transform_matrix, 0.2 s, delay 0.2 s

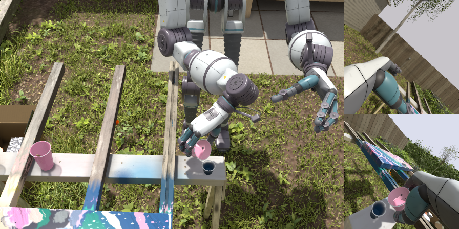R 705 -87 765, 12 -26 -96, 51 -81 28, 50, tips 22 19 153, 30 90 154, 6 89 155. L 777 175 1035, 64 -75 -17, -77 -63 -13, 119, tips 21 13 152, 30 -130 154, 6 -130 154. Camera 1498 -125 1747, -69 -4 -72, -5 100 0
right matrix: 0.851 0.511 0.119 0.705 0.523 -0.811 -0.262 -0.087 -0.037 0.285 -0.958 0.765; gripper: 0.050; thumb: 0.022 0.019 0.153; index: 0.030 0.090 0.154; middle: 0.006 0.089 0.155
left matrix: 0.008 -0.769 0.639 0.777 -0.219 -0.625 -0.749 0.175 0.976 -0.134 -0.173 1.035; gripper: 0.119; thumb: 0.021 0.013 0.152; index: 0.030 -0.130 0.154; middle: 0.006 -0.130 0.154

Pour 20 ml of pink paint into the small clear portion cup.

right matrix: 0.850 0.513 0.116 0.705 0.525 -0.812 -0.255 -0.085 -0.037 0.278 -0.960 0.764; gripper: 0.035; thumb: 0.021 0.027 0.153; index: 0.030 0.085 0.154; middle: 0.006 0.087 0.154
left matrix: 0.007 -0.769 0.640 0.777 -0.220 -0.625 -0.749 0.175 0.976 -0.135 -0.173 1.036
